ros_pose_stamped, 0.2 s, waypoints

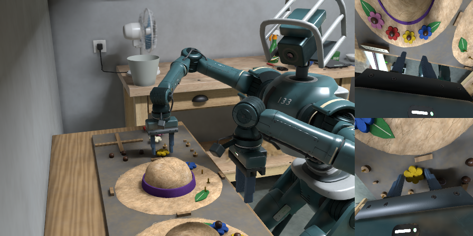R 450 -205 35, 0 0 -100, 100 -1 0, 55. L 374 321 140, 0 -1 -100, -3 -100 1, 40. Base. Camera 756 1083 639, -26 -90 -34, -96 28 -2
right_pose: {position: {x: 0.4502, y: -0.2051, z: 0.0347}, orientation: {x: 0.712, y: 0.702, z: -0.001, w: 0.000}}
right_gripper: {position: 0.0549}
left_pose: {position: {x: 0.3738, y: 0.3211, z: 0.1396}, orientation: {x: 1.000, y: -0.015, z: 0.002, w: 0.005}}
left_gripper: {position: 0.0400}
base: {forward: 0.0000, left: 0.0000, turn_left: 0.000}

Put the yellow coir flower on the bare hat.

right_pose: {position: {x: 0.4502, y: -0.2051, z: 0.0387}, orientation: {x: 0.714, y: 0.700, z: -0.001, w: 0.001}}
right_gripper: {position: 0.0422}
left_pose: {position: {x: 0.3738, y: 0.3212, z: 0.1396}, orientation: {x: 1.000, y: -0.015, z: 0.002, w: 0.005}}
base: {forward: 0.0000, left: -0.0002, turn_left: 0.000}
